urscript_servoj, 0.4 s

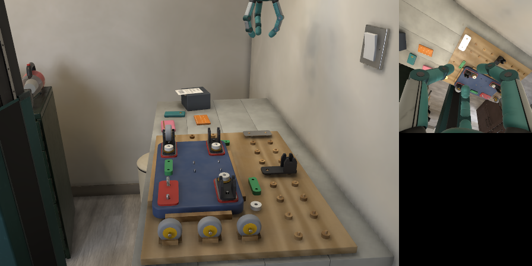R joints -28 74 34 37 -92 117, 597 352 1182, 0 0 -100, 14 -99 0, 50, tips 0 -34 152, 29 17 153, -29 17 152. Torso joints 788. Base. Camera 497 -789 1323, -8 91 -40, 100 8 -1
servoj([-0.4931, 1.2970, 0.5942, 0.6440, -1.6030, 2.0416])
rq_move(168)
set_thumb([0.000, -0.034, 0.152])
set_index([0.029, 0.017, 0.153])
set_middle([-0.029, 0.017, 0.152])
set_torso([0.788])
set_base([0.000, 0.000, 0.0000])

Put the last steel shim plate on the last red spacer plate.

servoj([-0.4929, 1.3050, 0.5968, 0.6440, -1.6114, 2.0479])
set_index([0.029, 0.016, 0.153])
set_torso([0.758])
set_base([0.000, 0.000, 0.0004])
